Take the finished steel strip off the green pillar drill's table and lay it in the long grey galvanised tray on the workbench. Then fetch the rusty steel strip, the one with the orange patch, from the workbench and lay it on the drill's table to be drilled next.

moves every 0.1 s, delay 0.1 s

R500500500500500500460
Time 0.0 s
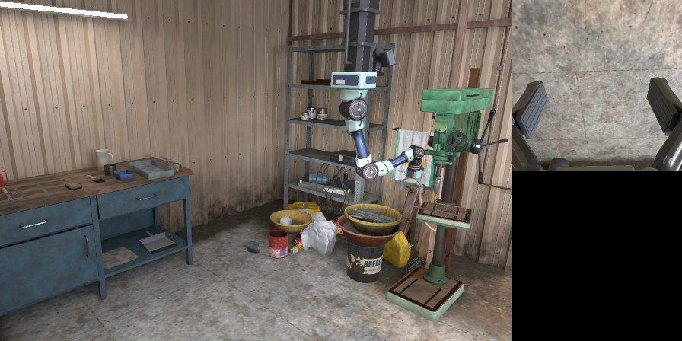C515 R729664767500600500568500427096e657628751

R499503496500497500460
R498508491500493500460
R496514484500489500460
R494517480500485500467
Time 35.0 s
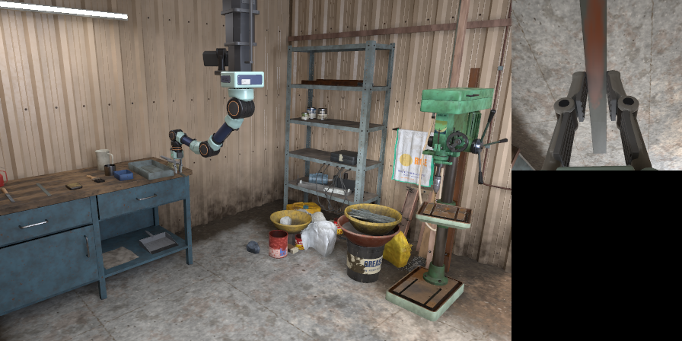C515 R378654839500600500583500556019e436607791

B495493499
hold
B499497499
B497494499
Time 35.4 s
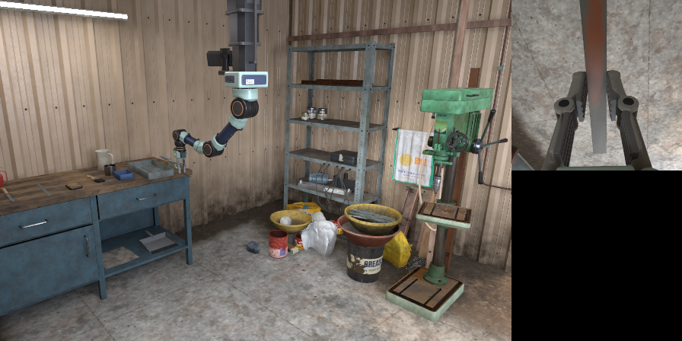C515 R382654840500600500583500556019e440607792

B495489499
B492484498
B490480497
B488475496
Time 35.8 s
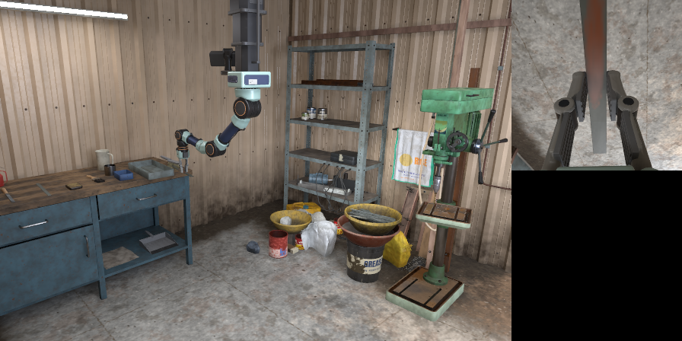C515 R387653841500600500583500556019e445607793

B486471495
B483467495
B481463495
B480459494
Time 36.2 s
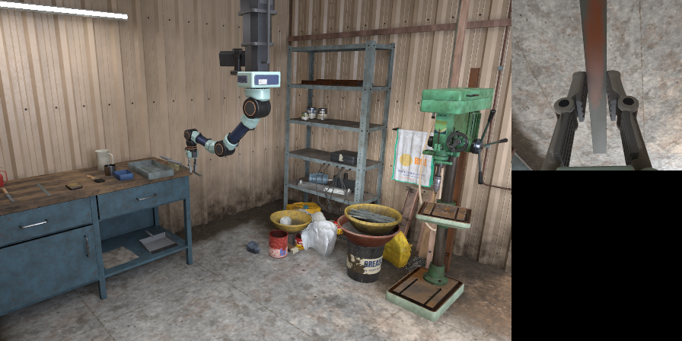C515 R402653844500600500584500555019e459607795

B479456493
B477452493
B475449493
B473446492
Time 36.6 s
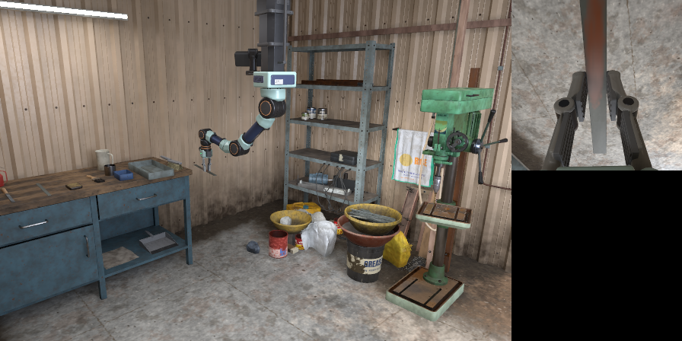C515 R425654849500600500585500553019e482607799

B472444491
B471442491
B470439491
B469437491
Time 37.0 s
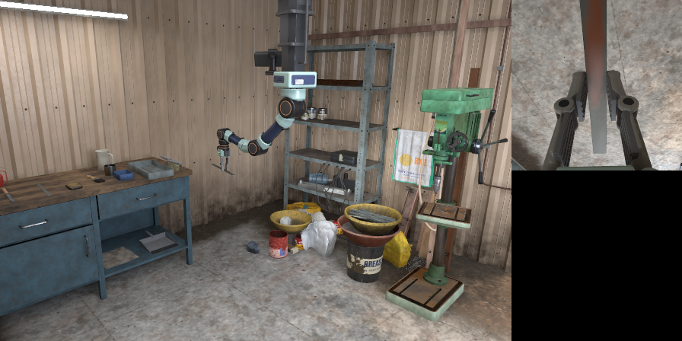C515 R455653854500600500586500551019e510607802

B469437490
B468437490
B467435490
B468435490
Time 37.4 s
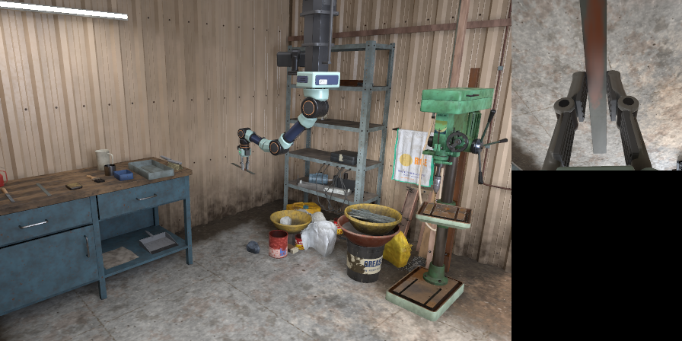C515 R489653859500600500588500548019e543607806

B468435490
B467434490
B468436491
B468435491
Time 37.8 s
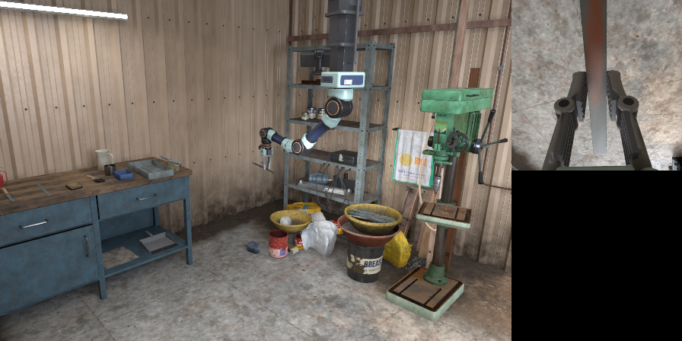C515 R525654863500600500589500545019e577607808

B469436490
B470439490
B470441491
B471442492
